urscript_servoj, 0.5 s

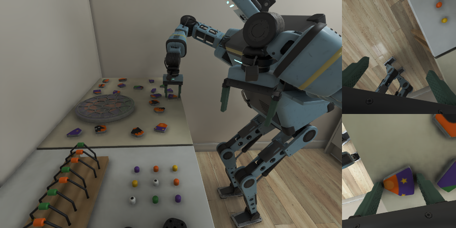R joints -27 137 46 119 100 -61 -11, 452 -230 15, 0 0 -100, 97 -24 0, 65. L joints 122 73 -60 121 -73 115 -90, 392 363 202, 0 0 -100, 61 -79 0, 110. Torso joints 324. Base. Camera 686 753 439, -20 -86 -48, -98 22 1
servoj([-0.4704, 2.3963, 0.7988, 2.0776, 1.7474, -1.0612, -0.1904]) # right
rq_move(104) # right
servoj([2.1323, 1.2696, -1.0412, 2.1156, -1.2796, 2.0137, -1.5771]) # left
rq_move(0) # left
set_torso([0.324])
set_base([0.000, 0.000, 0.0000])

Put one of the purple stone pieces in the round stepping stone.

servoj([-0.4704, 2.3966, 0.7990, 2.0775, 1.7475, -1.0613, -0.1989]) # right
rq_move(150) # right
servoj([2.1314, 1.2700, -1.0416, 2.1159, -1.2800, 2.0129, -1.5775]) # left
